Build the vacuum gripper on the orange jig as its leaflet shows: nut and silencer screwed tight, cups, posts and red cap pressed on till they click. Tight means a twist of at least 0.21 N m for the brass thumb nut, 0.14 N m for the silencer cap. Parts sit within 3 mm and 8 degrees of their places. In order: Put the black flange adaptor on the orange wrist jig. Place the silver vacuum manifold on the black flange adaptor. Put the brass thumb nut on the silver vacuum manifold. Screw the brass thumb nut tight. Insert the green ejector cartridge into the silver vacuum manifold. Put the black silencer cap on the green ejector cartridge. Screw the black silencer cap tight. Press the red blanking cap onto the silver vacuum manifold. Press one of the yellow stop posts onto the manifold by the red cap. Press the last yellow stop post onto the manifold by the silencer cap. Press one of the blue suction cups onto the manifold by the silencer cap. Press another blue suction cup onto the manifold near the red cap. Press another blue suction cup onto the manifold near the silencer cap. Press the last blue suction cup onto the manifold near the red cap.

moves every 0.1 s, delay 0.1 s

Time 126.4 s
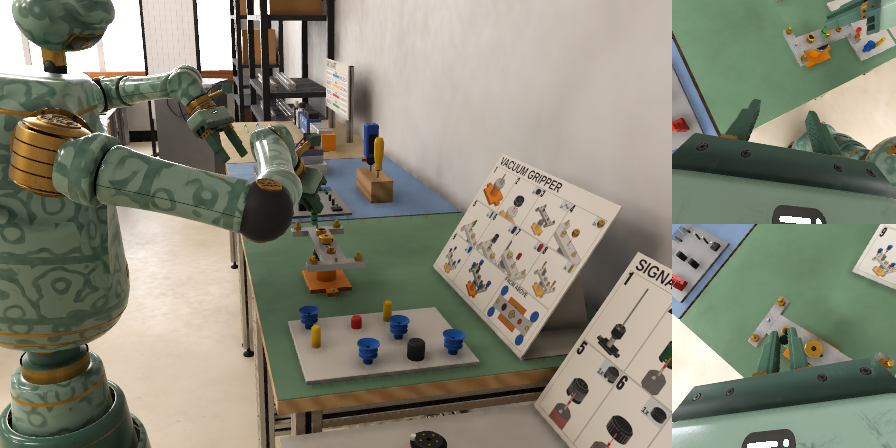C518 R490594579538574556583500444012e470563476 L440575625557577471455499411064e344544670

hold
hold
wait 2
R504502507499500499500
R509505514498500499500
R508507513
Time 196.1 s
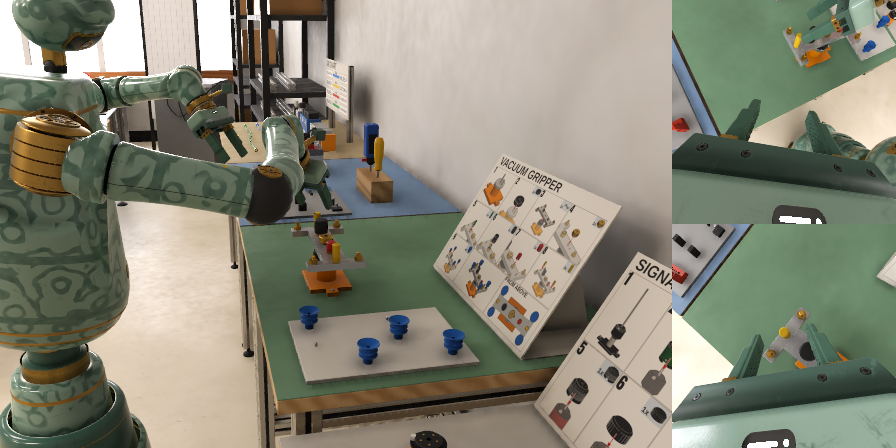C518 R489594591531581550586498449060e469562493 L440575625557577471455499411064e344544670

R484500449499506501500
R483509447499506501500e499507454
R483513446499506501500
R485514447499506501500
R487516446499506500500
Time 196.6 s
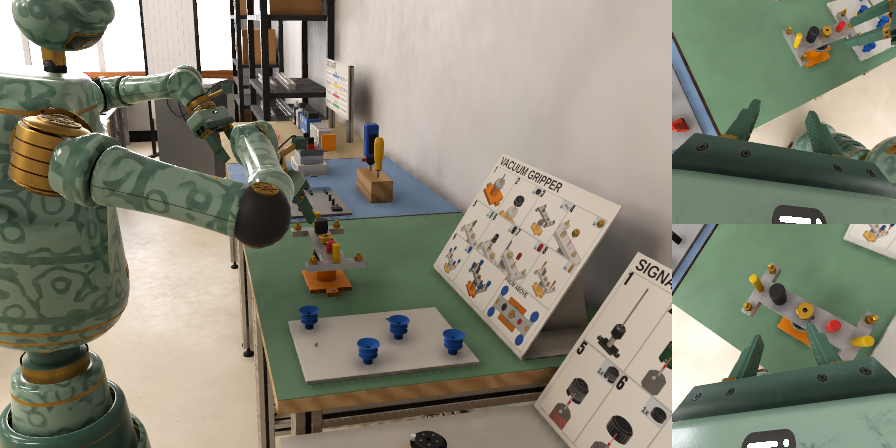C518 R480595563536581547580499440060e470562469 L440575625557577471455499411064e344544670

R492519446500507500500
R497521446500507501500
R503521447500507501500
R508520448500506500500
R510516447500506500500
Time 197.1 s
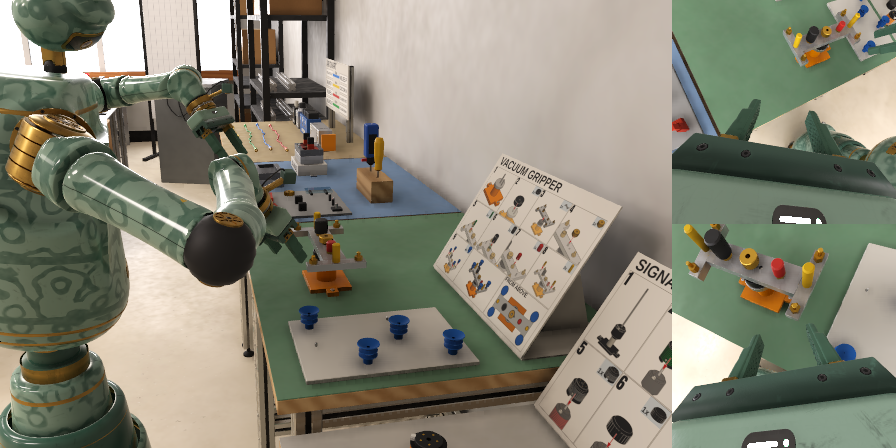C518 R478605534541581542572500430060e460565442 L440575625557577471455499411064e344544670

R510511448500506500500
R515511458500505500500
R520514471500503500500
R515517484500502500500
R506516494
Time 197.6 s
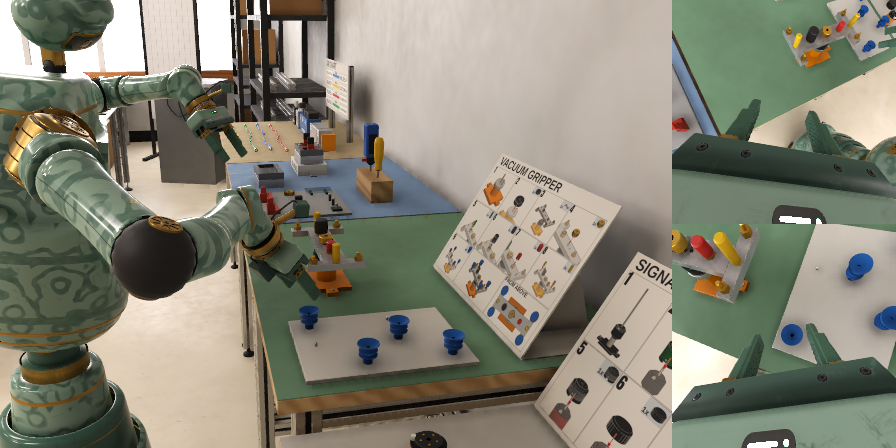C518 R486614512545580539566500424060e444560421 L440575625557577471455499411064e344544670

R500510499
R499503500
hold
hold
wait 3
R502507502
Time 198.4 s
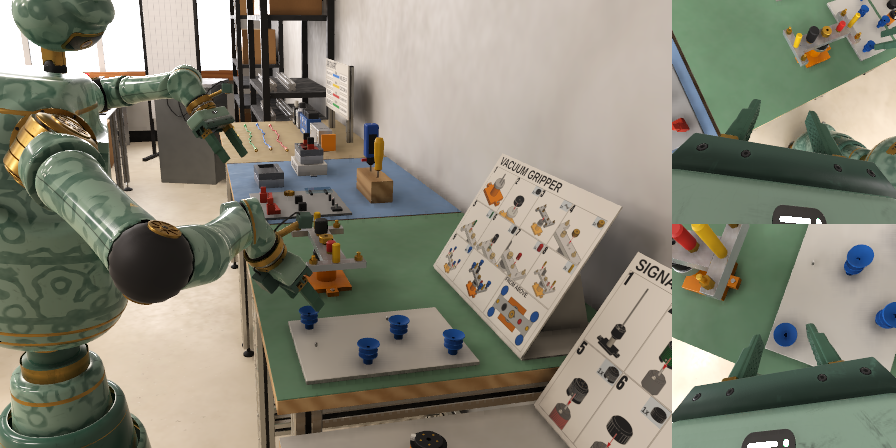C518 R486617511545580539565500424060e444561421 L440575625557577471455499411064e344544670

R503514503499500500500
R503515503
R503513503
R502510502
R501506501
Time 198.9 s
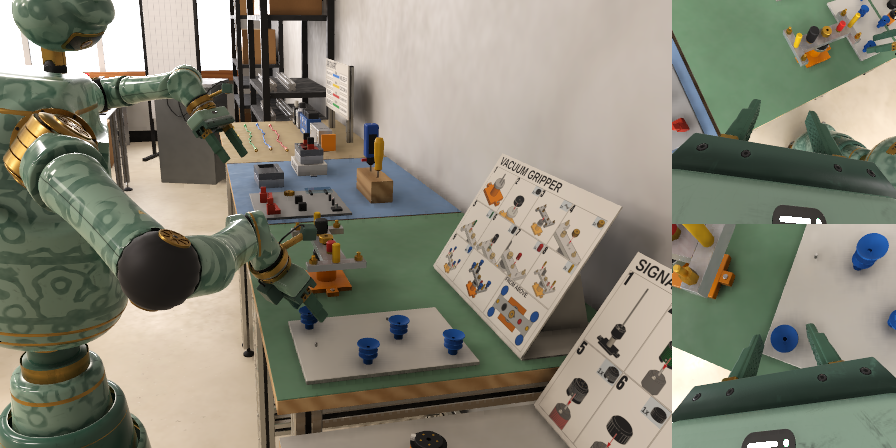C518 R488624513545581538565499424060e445565423 L440575625557577471455499411064e344544670

R500503501
hold
hold
hold
R500499499500500500460
R500499499500500500460
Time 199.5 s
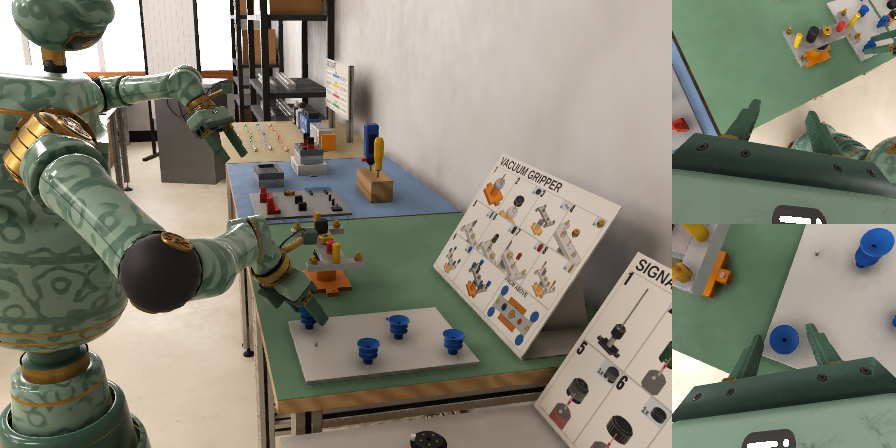C518 R488625513545581538565499424058e445565424 L440575625557577471455499411064e344544670

R500499500500500500460
R500499500500500500490
R499500500500500500490
R499500500500500500490
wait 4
R500492500
R500483500
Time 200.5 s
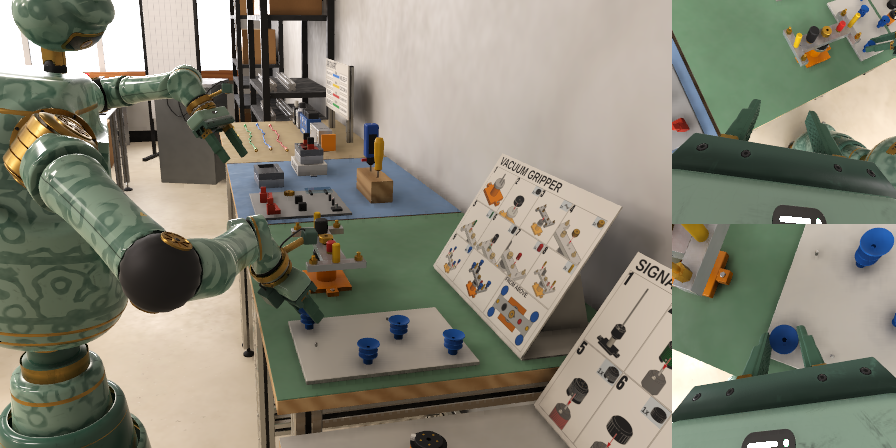C518 R488625513545581538565499424036e445565424 L440575625557577471455499411064e344544670

R500473500
R501465501
R503458506500501500500
R506456514
R506463527
